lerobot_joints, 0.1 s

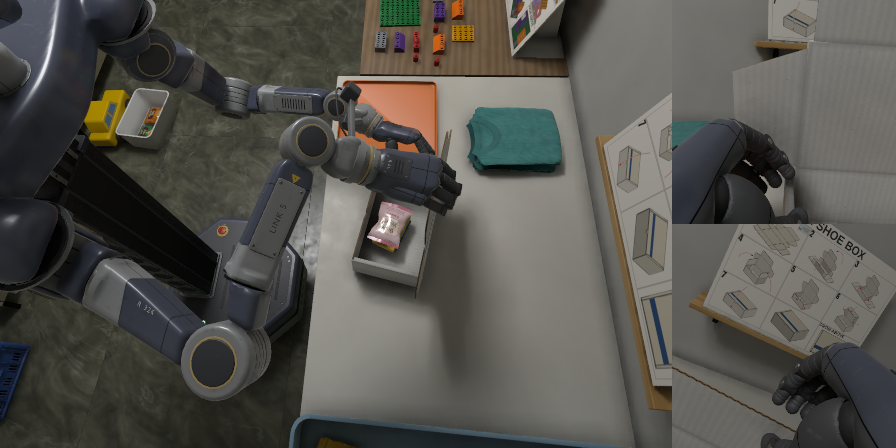R joints 19 89 -75 88 31 -82 79, 634 -33 318, 42 9 -90, 90 -18 40, 26, tips 15 26 124, 21 67 125, 4 68 125, -13 68 122, -28 70 109. L joints 47 28 -57 83 58 -30 9, 624 124 99, 38 -68 -63, -91 -16 -37, 28, tips 17 -27 123, 21 -69 125, 4 -70 126, -12 -70 122, -27 -72 109. Torso joints 528. Base. Camera 547 -346 901, -11 38 -92, 99 9 -8
{"right_j1.pos": 18.5, "right_j2.pos": 89.2, "right_j3.pos": -74.9, "right_j4.pos": 88.5, "right_j5.pos": 31.1, "right_j6.pos": -82.1, "right_j7.pos": 78.6, "right_grip.pos": 27, "right_thumb_x.pos": 15.2, "right_thumb_y.pos": 26.4, "right_thumb_z.pos": 124.1, "right_index_x.pos": 21.2, "right_index_y.pos": 67.1, "right_index_z.pos": 125.1, "right_middle_x.pos": 3.7, "right_middle_y.pos": 67.6, "right_middle_z.pos": 125.1, "right_ring_x.pos": -12.6, "right_ring_y.pos": 68.0, "right_ring_z.pos": 122.0, "right_little_x.pos": -27.7, "right_little_y.pos": 70.1, "right_little_z.pos": 109.4, "left_j1.pos": 47.5, "left_j2.pos": 27.6, "left_j3.pos": -57.4, "left_j4.pos": 83.3, "left_j5.pos": 57.9, "left_j6.pos": -30.0, "left_j7.pos": 9.1, "left_grip.pos": 29, "left_thumb_x.pos": 16.8, "left_thumb_y.pos": -26.8, "left_thumb_z.pos": 123.5, "left_index_x.pos": 21.1, "left_index_y.pos": -69.1, "left_index_z.pos": 125.4, "left_middle_x.pos": 3.9, "left_middle_y.pos": -69.7, "left_middle_z.pos": 125.5, "left_ring_x.pos": -12.4, "left_ring_y.pos": -69.9, "left_ring_z.pos": 121.7, "left_little_x.pos": -27.4, "left_little_y.pos": -71.9, "left_little_z.pos": 109.0, "t1.pos": 528.2, "forward.pos": 0.0, "left.pos": 0.0, "turn_left.pos": 0.0}

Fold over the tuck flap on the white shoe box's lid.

{"right_j1.pos": 18.9, "right_j2.pos": 87.1, "right_j3.pos": -77.2, "right_j4.pos": 89.1, "right_j5.pos": 28.2, "right_j6.pos": -80.5, "right_j7.pos": 80.5, "right_grip.pos": 27, "right_thumb_x.pos": 15.3, "right_thumb_y.pos": 25.7, "right_thumb_z.pos": 124.1, "right_index_x.pos": 20.4, "right_index_y.pos": 67.3, "right_index_z.pos": 125.1, "right_middle_x.pos": 3.7, "right_middle_y.pos": 67.6, "right_middle_z.pos": 125.1, "right_ring_x.pos": -12.6, "right_ring_y.pos": 67.9, "right_ring_z.pos": 122.0, "right_little_x.pos": -27.8, "right_little_y.pos": 70.0, "right_little_z.pos": 109.4, "left_j1.pos": 47.6, "left_j2.pos": 27.8, "left_j3.pos": -57.4, "left_j4.pos": 83.0, "left_j5.pos": 58.2, "left_j6.pos": -30.3, "left_j7.pos": 8.5, "left_grip.pos": 38, "left_thumb_x.pos": 4.3, "left_thumb_y.pos": -17.2, "left_thumb_z.pos": 123.4, "left_index_x.pos": 21.1, "left_index_y.pos": -69.1, "left_index_z.pos": 125.0, "left_middle_x.pos": 3.9, "left_middle_y.pos": -69.4, "left_middle_z.pos": 125.6, "left_ring_x.pos": -12.5, "left_ring_y.pos": -70.2, "left_ring_z.pos": 121.8, "left_little_x.pos": -27.4, "left_little_y.pos": -71.7, "left_little_z.pos": 109.0, "t1.pos": 525.1, "forward.pos": 0.0, "left.pos": 0.0, "turn_left.pos": 0.0}
